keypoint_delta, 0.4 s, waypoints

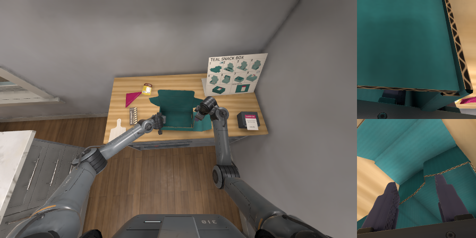R 137 756 316, -9 99 11, -52 5 -85, 50. L -142 850 349, -7 85 53, -99 -10 3, 26. Base. Head 0 69. Camera 876, 0 93 36, 100 0 0

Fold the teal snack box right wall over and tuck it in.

R536501475521495505471492558 L502515495498496505498497506 B500500500
